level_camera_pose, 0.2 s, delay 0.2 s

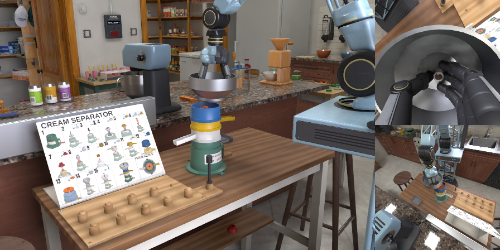R 98 266 1428, -5 100 1, -100 -5 2, 20, tips 0 -20 177, 30 11 176, 0 23 180, -30 10 176. Base. Camera 573, -1 28 96, 100 3 0
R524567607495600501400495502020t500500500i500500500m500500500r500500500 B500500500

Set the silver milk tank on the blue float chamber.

R516568593495600500400495502005t500505498i500502500m500486496r500502500
